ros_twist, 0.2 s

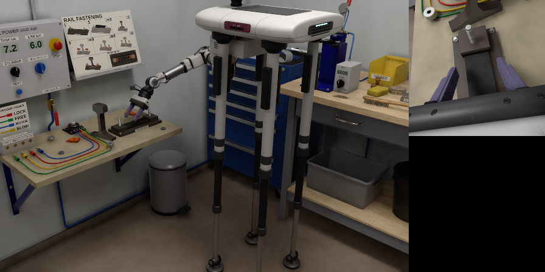R 642 281 66, 0 72 -70, 100 0 0, 67. Base. Camera -1085 1505 880, 63 -66 -41, -72 -69 0

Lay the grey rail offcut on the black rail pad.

twist: {linear: {x: 0.016, y: 0.072, z: 0.184}, angular: {x: 0.05, y: -0.02, z: 0.18}}
gripper: {position: 0.103}
cmd_vel: {linear: {x: 0.000, y: 0.000}, angular: {z: 0.00}}
